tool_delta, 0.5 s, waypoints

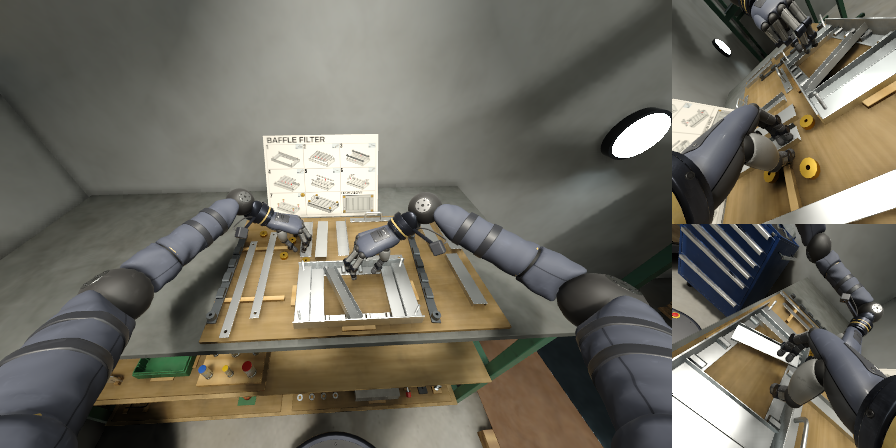R 73 480 367, -18 98 -3, -95 -18 -24, 44, tips 14 17 123, 25 76 126, 5 76 126, -10 40 62, -22 40 57. L -118 520 489, 19 98 1, -98 19 -5, 12, tips 15 -34 125, 24 -60 126, 6 -60 125, -10 -40 66, -22 -39 60. Base. Camera 1401, 0 65 76, 100 0 0

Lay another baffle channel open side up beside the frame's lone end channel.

R515557520481504481502t501499501i499501500m501501500r500500504l501500502 L504510498500500500501t500500500m500501500r500500499l500500500 B500500500
